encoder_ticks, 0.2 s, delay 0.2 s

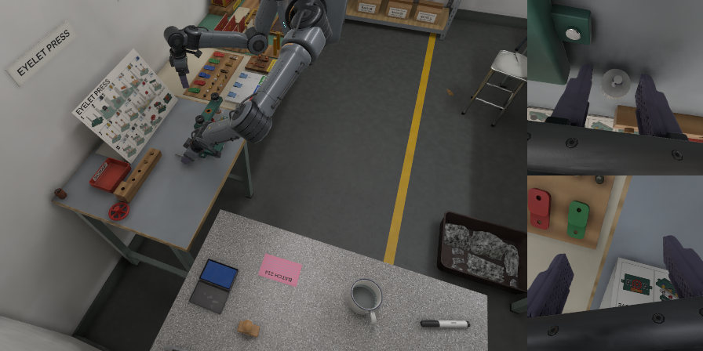R joints 18 -7 -7 91 -13 -111 21, 516 -138 935, 0 0 -100, 0 100 0, 94. L joints 65 50 -114 91 -11 -19 88, 530 236 821, 50 -28 -82, 49 87 0, 46. Torso joints 516. Base. Camera 276 1129 1919, -4 -56 -83, -99 13 -4
2254,1967,1971,3085,1897,790,2288,94,2789,2612,756,3084,1928,1834,3047,46,516,0,0,2048

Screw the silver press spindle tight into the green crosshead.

2254,1967,1971,3086,1897,790,2288,94,2789,2612,756,3084,1928,1835,3047,19,516,0,0,2048
